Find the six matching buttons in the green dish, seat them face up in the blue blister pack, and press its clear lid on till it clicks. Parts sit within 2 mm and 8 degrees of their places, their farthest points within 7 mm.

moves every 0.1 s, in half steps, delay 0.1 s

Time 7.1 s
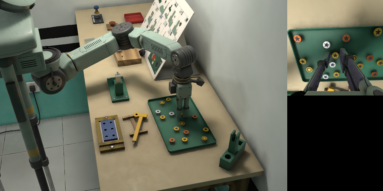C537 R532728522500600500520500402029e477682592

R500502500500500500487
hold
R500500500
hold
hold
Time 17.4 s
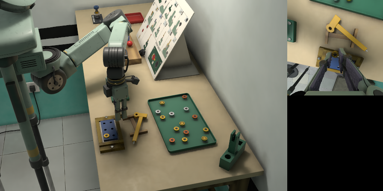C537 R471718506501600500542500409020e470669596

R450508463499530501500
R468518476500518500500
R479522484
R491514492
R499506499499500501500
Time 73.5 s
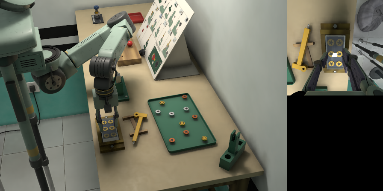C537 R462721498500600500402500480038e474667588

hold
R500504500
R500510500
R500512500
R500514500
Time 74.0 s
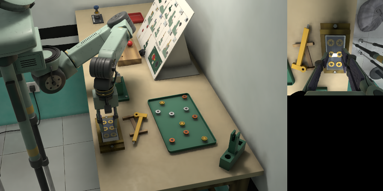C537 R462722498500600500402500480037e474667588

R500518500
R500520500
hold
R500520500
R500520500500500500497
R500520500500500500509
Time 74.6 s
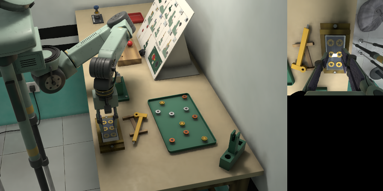C537 R462722498500600499402500480038e474668588

hold
hold
hold
hold
R500524500
R500528500
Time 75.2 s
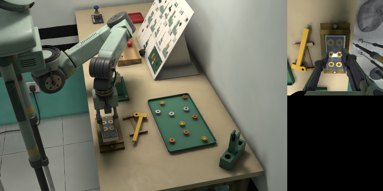C537 R462722498500600499402500480038e474668588

R500530500
R500532500
R500532500
hold
hold
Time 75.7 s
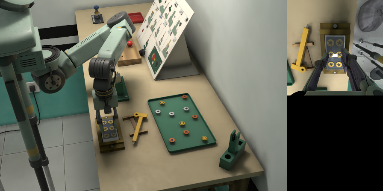C537 R462722498501600499402500479038e474668588

R500514500
R500496500500500500540
R500472500494500495540
R501448499487500485540e485492522
R501440499482500478540e495512523
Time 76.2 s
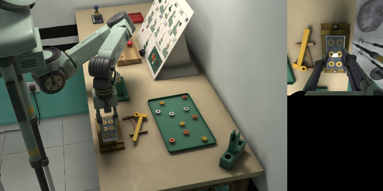C537 R462720498502600498402502480040e473666588

R501442499478500474540e495518523
R504442498476500473535e486506528
R503442500479500473500e480494528
R503446497480500474500
R503452497481500477500
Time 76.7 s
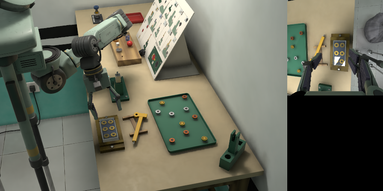C537 R463702498528593477405522477086e469667596

R501462499484500482500
R500476500490500488500
R501488499
hold
hold
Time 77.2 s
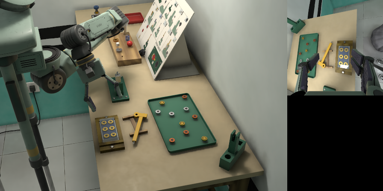C537 R463695497539586468409531474090e466667599

hold
hold
hold
hold
hold
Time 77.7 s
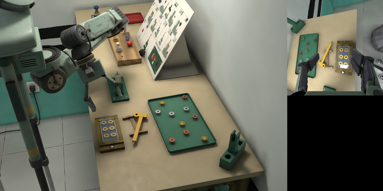C537 R463695497539587468409531474090e466667599

hold
hold
hold
hold
hold
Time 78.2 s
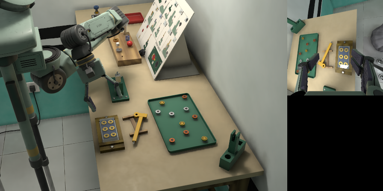C537 R463695497539587468409531474090e466667599

done
